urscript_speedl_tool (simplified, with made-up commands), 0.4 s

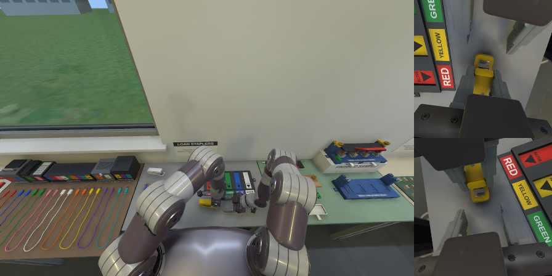R 108 856 303, -72 69 12, 15 -1 99, 56. L 50 838 309, 0 100 0, -13 0 -99, 28. Base. Camera 891, 0 70 71, 100 0 0

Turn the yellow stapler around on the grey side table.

right: speedl(in_tool([0.007, -0.002, 0.014, 0.01, 0.00, -0.01]), a=5)
right: rq_move(103)
left: speedl(in_tool([0.000, 0.000, 0.002, 0.00, 0.00, 0.00]), a=5)
left: rq_move(255)
set_base([0.000, 0.000, 0.000])
